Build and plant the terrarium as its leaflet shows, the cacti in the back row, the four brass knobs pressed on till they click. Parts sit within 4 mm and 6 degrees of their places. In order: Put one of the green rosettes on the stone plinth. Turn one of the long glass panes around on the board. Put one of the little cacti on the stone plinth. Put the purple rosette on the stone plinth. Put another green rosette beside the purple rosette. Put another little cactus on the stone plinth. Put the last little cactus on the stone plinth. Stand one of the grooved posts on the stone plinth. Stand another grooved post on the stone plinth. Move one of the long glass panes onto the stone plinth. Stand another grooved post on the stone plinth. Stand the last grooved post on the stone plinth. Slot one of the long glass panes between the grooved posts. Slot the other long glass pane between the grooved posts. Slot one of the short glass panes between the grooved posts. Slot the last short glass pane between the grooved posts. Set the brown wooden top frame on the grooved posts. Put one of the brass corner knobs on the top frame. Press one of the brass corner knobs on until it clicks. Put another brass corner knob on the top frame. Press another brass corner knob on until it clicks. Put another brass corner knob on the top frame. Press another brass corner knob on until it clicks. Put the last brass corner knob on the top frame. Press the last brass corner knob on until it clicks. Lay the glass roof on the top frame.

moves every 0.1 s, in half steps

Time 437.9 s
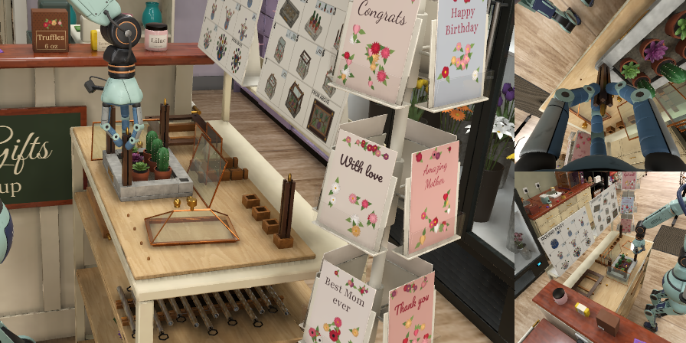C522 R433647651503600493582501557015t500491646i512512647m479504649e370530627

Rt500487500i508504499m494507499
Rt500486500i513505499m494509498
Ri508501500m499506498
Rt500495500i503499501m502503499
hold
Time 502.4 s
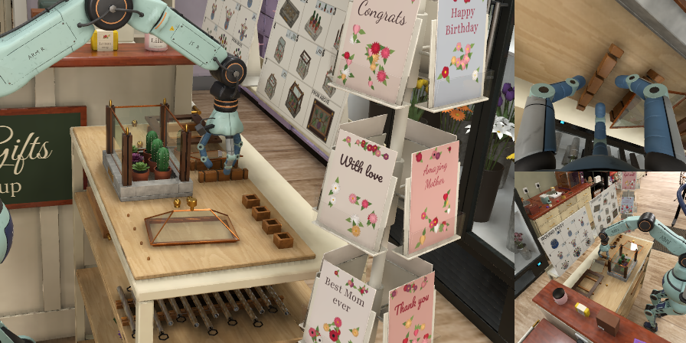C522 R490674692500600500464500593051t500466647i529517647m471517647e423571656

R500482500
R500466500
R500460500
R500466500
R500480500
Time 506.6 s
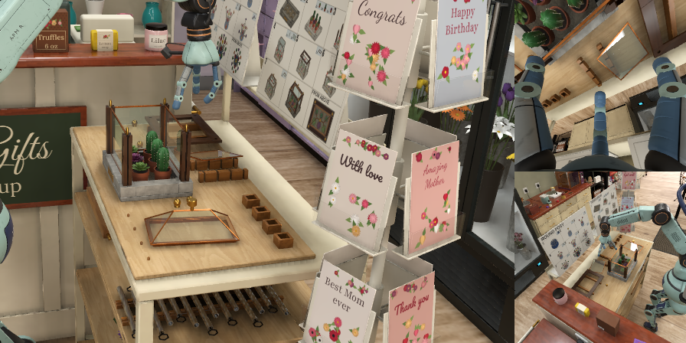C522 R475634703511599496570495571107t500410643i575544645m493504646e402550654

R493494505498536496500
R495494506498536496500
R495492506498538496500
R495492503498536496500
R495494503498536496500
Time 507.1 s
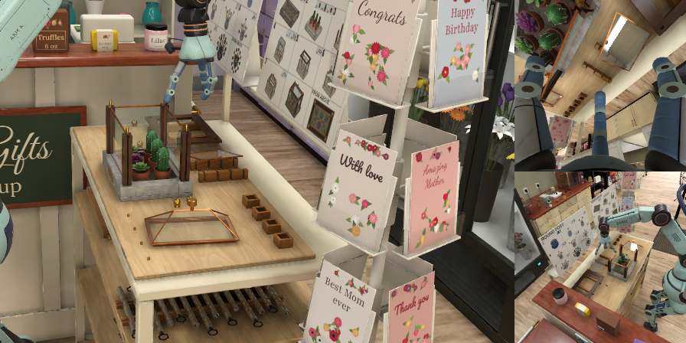C522 R473632704513599490590492543107t500410643i575544645m493504646e401550655

R493494505498536496500
R495494506498538496500
R495494506498538496500
R495494506498536496500
R493492505498536496500
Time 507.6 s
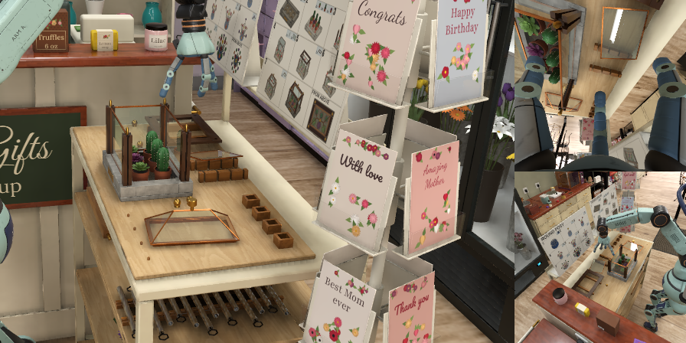C522 R472630705513598484599489509107t500410643i575544645m493504646e401552658

R493492505498536496500
R493494505498536496500
R496494504498538496500
R496494504497538495500
R496492504497536495500
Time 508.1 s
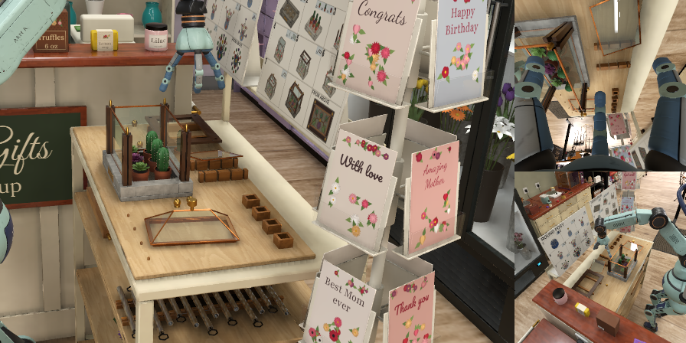C522 R470628706511597478595484475107t500410643i575544645m493504646e402554661

R493494505498536496500
R493494505498538496500
R496494504498538496500
R496494504498536496500
R495496503498536496500
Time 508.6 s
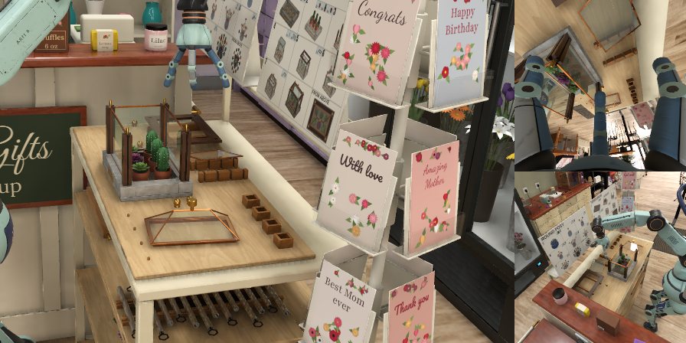C522 R468626707506596473580479444107t500410643i575544645m493504646e403557664

R493498505498536496500
R495498506498538496500
R496502504498538496500
R496504504498536496500
R495506503498536496500
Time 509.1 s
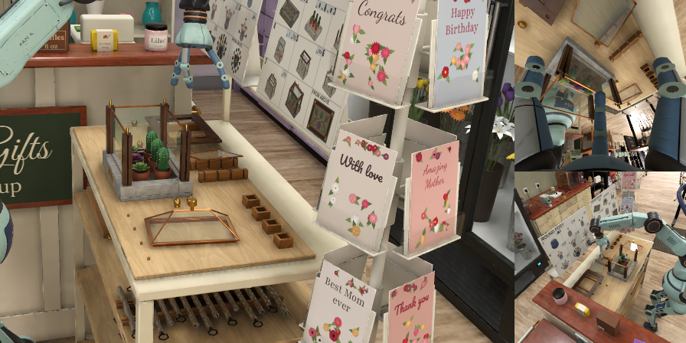C522 R467626709501596471555475421107t500410643i575544645m493504646e405560666

R495510503498536496500
R495520503498538496500
R496530504498538496500
R496554504498532496500
R497580503498526496500
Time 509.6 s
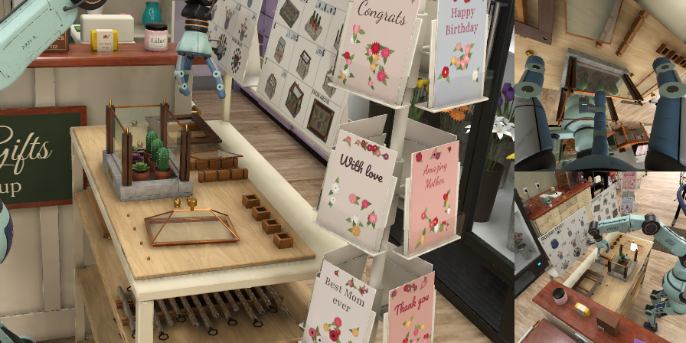C522 R465634710495595470525472407107t500410643i575544645m493504646e408564668

R497596500499514499500
R499604499
R500602500
R500594500
R500572500
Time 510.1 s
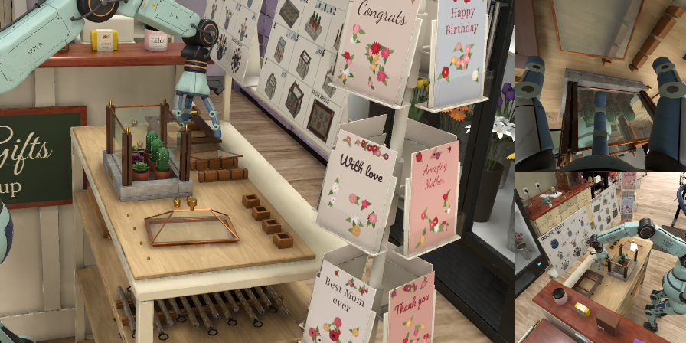C522 R465660710493595469519471406107t500410643i575544645m493504646e412571672

R500550500
R500524500
hold
hold
hold
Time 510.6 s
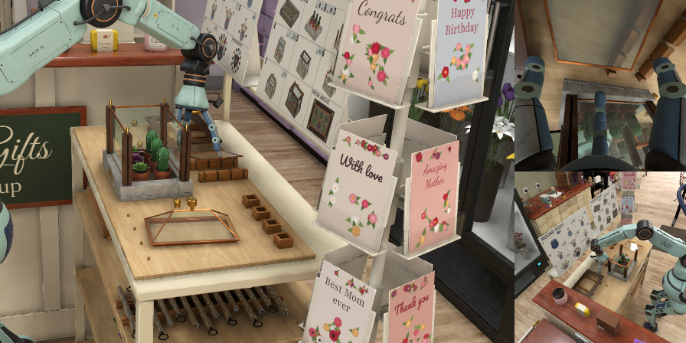C522 R465667710493595469519471406107t500410643i575544645m493504646e413574673

hold
R500510500t500499499
R500520500501500499500
R500524500t500499500
R501524501501502499500t500501501
R501524501t500499500
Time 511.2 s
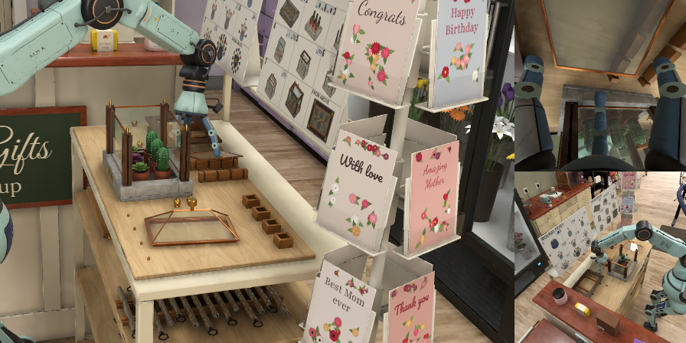C522 R465672710494595470518472406108t500409643i575544645m493504646e414575673

R501520501t500499500
R500510500503500500500t500499500
Rt500501500
R500500500t500500499
Rt500501500
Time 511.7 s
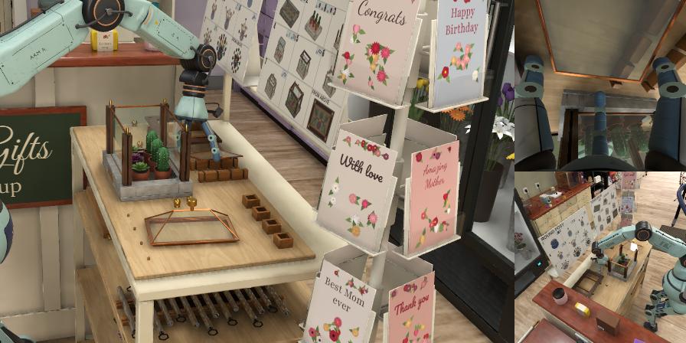C522 R465674710494596471518473405108t500409643i575544645m493504646e414576673

hold
hold
Rt500505501i498499500
Rt500504501
Rt500506502i498499501
Rt500507502i497498501
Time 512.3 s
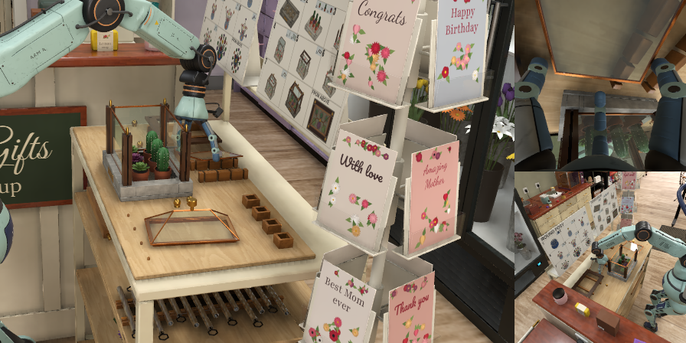C522 R465674710494596471518473405102t500415645i573542645m493504646e414576673

Rt500505502
hold
Ri497498501
Rt500498499i497497501
Rt500497499i496496501
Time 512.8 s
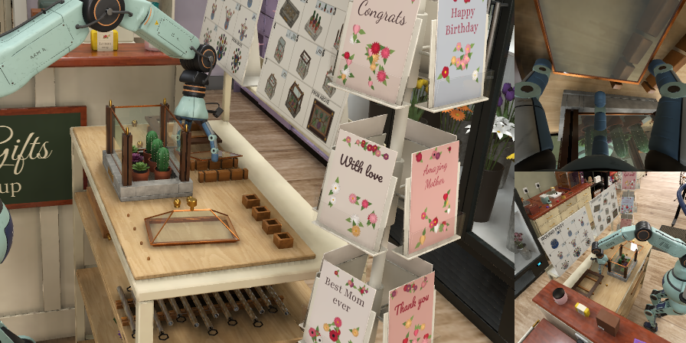C522 R465674710494596471518473405098t500417645i569540646m493504646e414576673

Rt500495498i496496501
Ri495495502
Rt500499500i494495502
Rt500503501
Rt500507502i497498500
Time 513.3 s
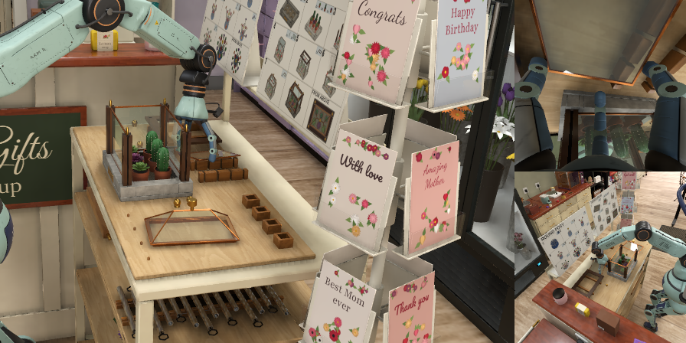C522 R465674710494596471518473405095t500414645i564536648m493504646e414576673

Rt500504501i498500500
Rt500504500i500501499
Rt500503500i502502499
Rt500505500i504502498
Rt500507501i503501499
Rt500508501i501500500
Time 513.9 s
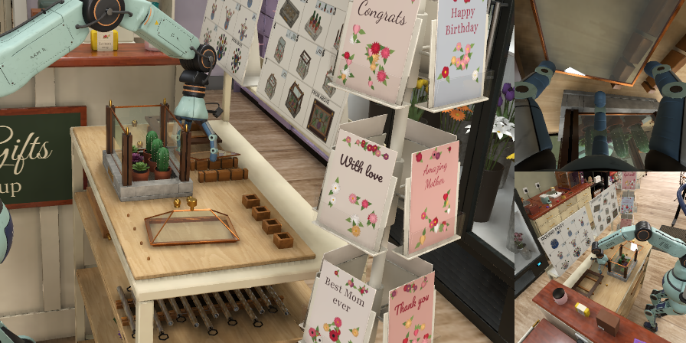C522 R465674710494596471518473405091t500424646i566538646m493504646e414576673

Rt500507501i499499501
hold
hold
hold
R501494499t500499501
R500486497t500500501
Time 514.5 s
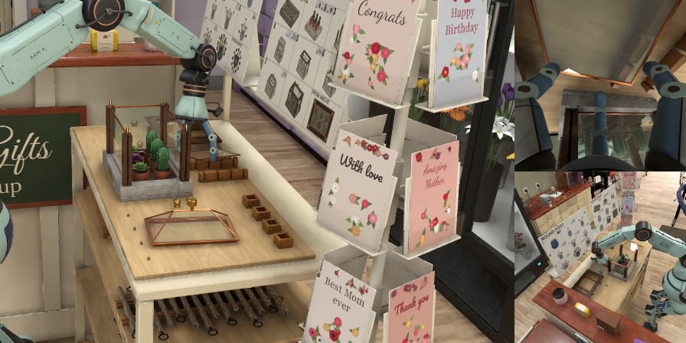C522 R465673710494596471518473405087t500429647i565537647m493504646e414576673

R500484497
R501488499t500501500
R501492499
hold
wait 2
Rt500502501i501500500m507496496
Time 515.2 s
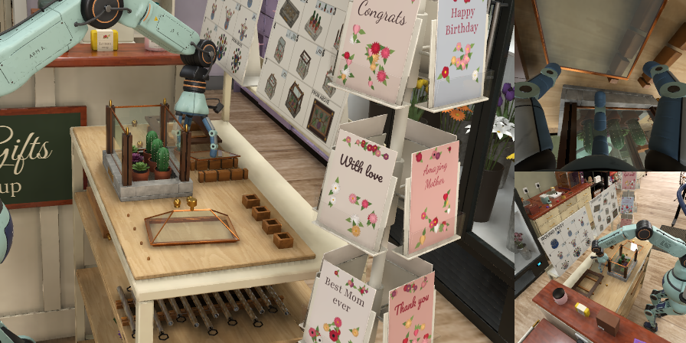C522 R465671709494596471518473405086t500430647i565537647m493504646e413574672

Rt500500501
Rm507496496
Rt500498500i501501500m506496495
Rt500497500m506496495
Rm506497495
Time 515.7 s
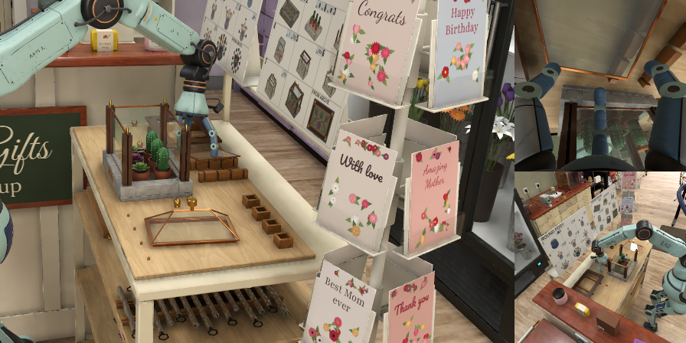C522 R465671709494596471518473405085t500428648i566538647m503498640e413574672

Rt500497500i501501500m506497495
Rt500497500m506497495
Rt500497499i501501500m506497494
Rt500496499i501501500m506497494
Ri501501500m505497495
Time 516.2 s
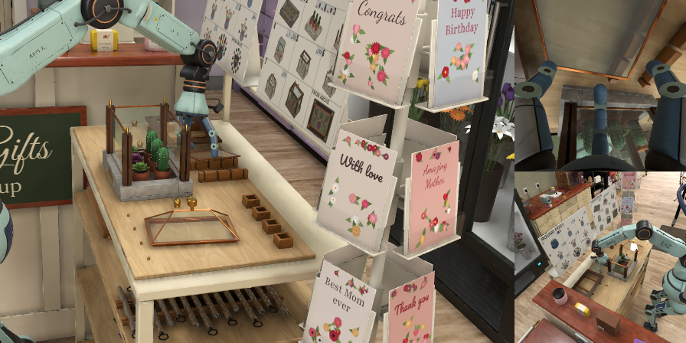C522 R465671709494596471518473405096t500423647i568540646m512493631e413574672

Ri502501500m504498496
Rt500498500m502499497
R500502503501496499500t500498500i502501500m501499498
R500504503503494497500t500497499i503501499m501499497
R500504503503494497500t500496499i503501499
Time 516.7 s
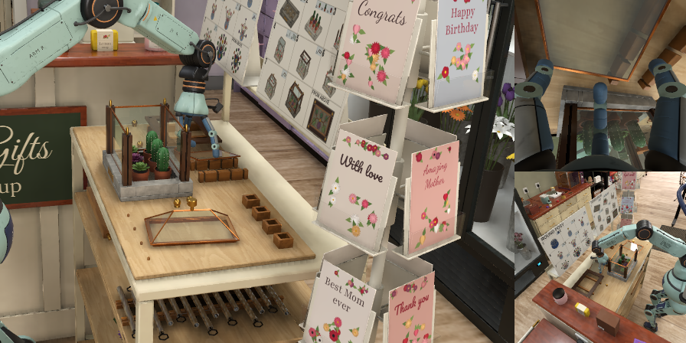C522 R466672710495596472520473406104t500419647i571541646m515491627e413574672

R500504503503494497500i503501499m501500497
Rt500497499m501500497
R499500501501498499500t500496499
Rm501499497
Rt500496498m501499497
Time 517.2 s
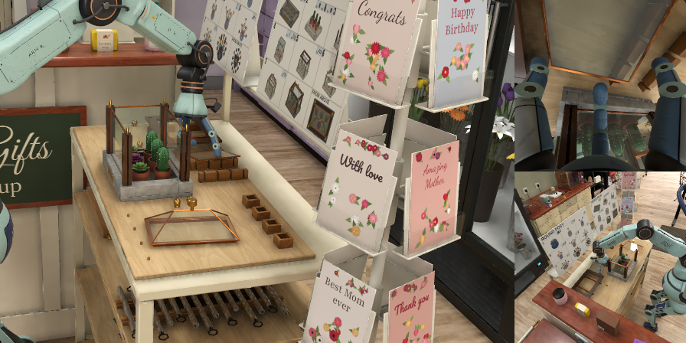C522 R466672710498596473522474406112t500413645i574542645m517491622e412572672

Rt500495497
Rt500495498m501500498
Rt500498499m500500497
Rt500498499
Rt500499499m500500497
Rm501499497
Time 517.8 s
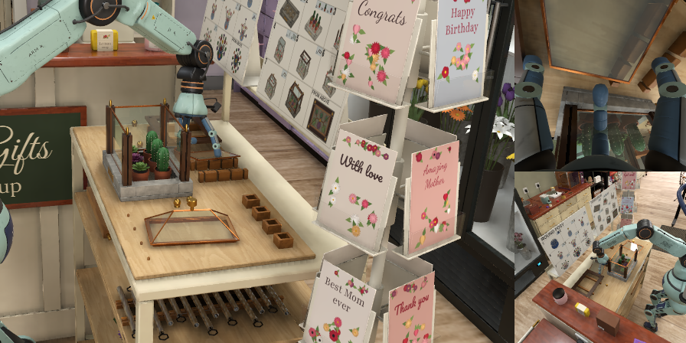C522 R466672710498596473522474406116t500407642i574542645m518490617e412572672

R500502500t500498499m501499497
R503506500497498500500m501499497
R505512497497496500500
R504514498499498499500m500500498
R501512499t500501501m500500498
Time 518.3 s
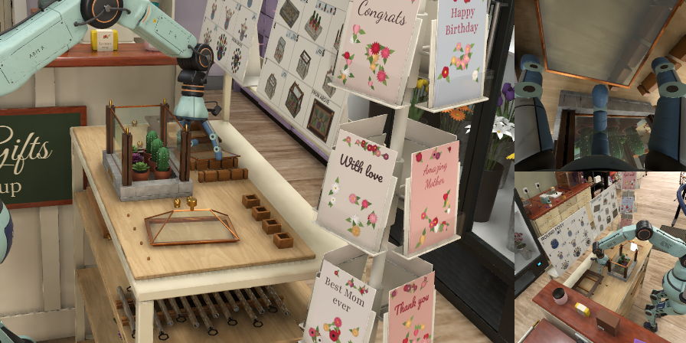C522 R466674710499596472523473407119t500405641i574542645m519489613e413574673

R500508500t500502501m500500498
Rm500500498
Rt500502501m500500498
Rt500501500m500500498
Rt500499500m500500498
Rm500500498
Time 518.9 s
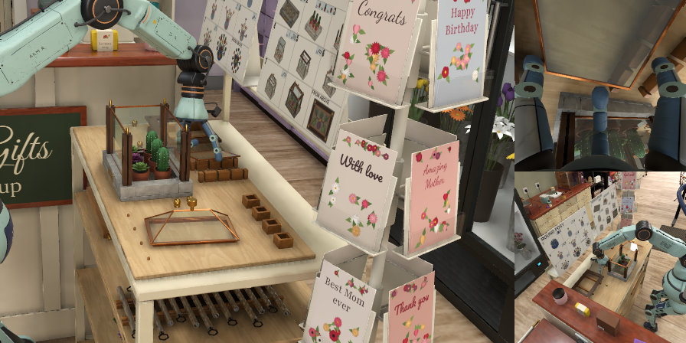C522 R466675710499596472523473407118t500407642i574542645m519489609e413575673

Rt500501500i496498501m500500497
Rt500501500
Rt500501500i496498501m500500497
Rt500499500
Rm500500498
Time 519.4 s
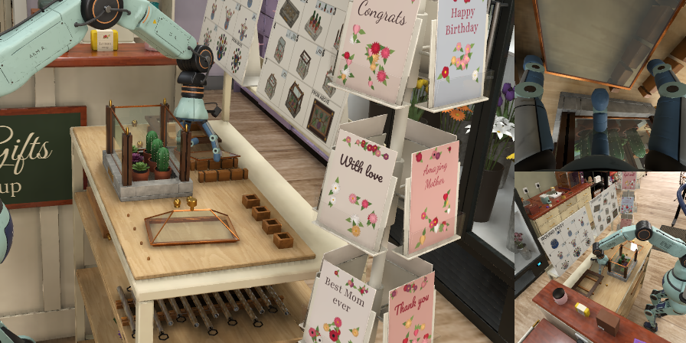C522 R466675710499596472523473407114t500407642i569540646m519489605e413575673

Rm500500498
Rm500500498
Rt500499499m500500497
hold
Rt500501500m500500498
Rm500500498
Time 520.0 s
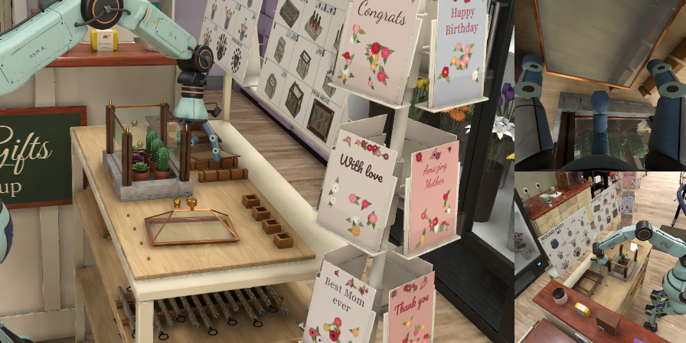C522 R466675710499596472523473407113t500408642i569540646m519489600e413575673

Rm500500498
Rm499500498
R501500499500498500500m499500498
R503500497499494501500t500501501m499501498
R507498495499488501500m500501498
R511498491497480503500t500502501m500501497
R513496485496472504500t500503501
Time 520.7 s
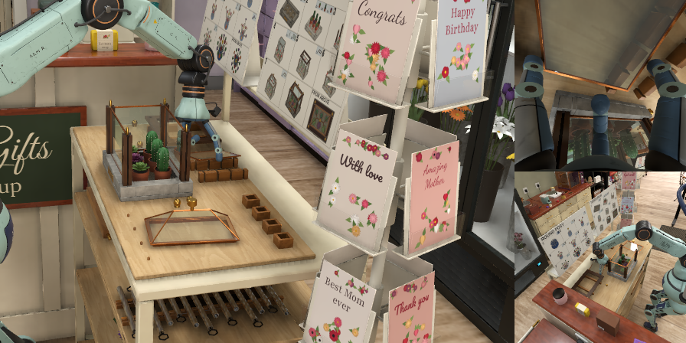C522 R468675709500596471532472410112t500408643i569540646m518490597e413575673

R517496481496470504500t500501500
R520494478496468504500t500501500
R520494478496470507500
R517494481498472506500t500502501
R513496485497478503500t500502501
